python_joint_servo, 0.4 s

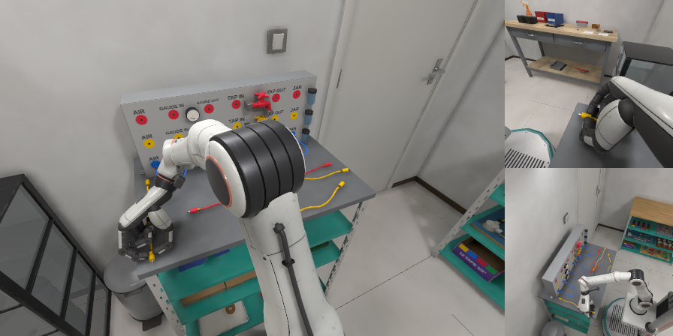R joints -10 22 101 14 95 -113, 450 232 -3, -49 2 -87, 5 100 0, 0, tips 26 51 153, 27 78 155, 9 61 97, -14 57 87, -30 57 78. Torso joints 357. Base. Head -23 38. Camera 20 122 586, 72 -31 -62, -40 -92 0
arm.servo_j([-0.173, 0.389, 1.768, 0.251, 1.660, -1.972])
arm.gripper.move(0.000)
arm.move_thumb(0.026, 0.051, 0.153)
arm.move_index(0.027, 0.078, 0.155)
arm.move_middle(0.009, 0.061, 0.097)
arm.move_ring(-0.014, 0.057, 0.087)
arm.move_little(-0.030, 0.057, 0.078)
torso.move(0.357)
base.move(0.000, 0.000, 0.000)
head.move(-0.409, 0.672)

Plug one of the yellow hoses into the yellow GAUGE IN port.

arm.servo_j([-0.167, 0.357, 1.777, 0.259, 1.661, -1.938])
arm.move_thumb(0.026, 0.062, 0.149)
arm.move_index(0.029, 0.067, 0.149)
arm.move_middle(0.009, 0.061, 0.091)
arm.move_ring(-0.014, 0.059, 0.081)
arm.move_little(-0.030, 0.059, 0.074)
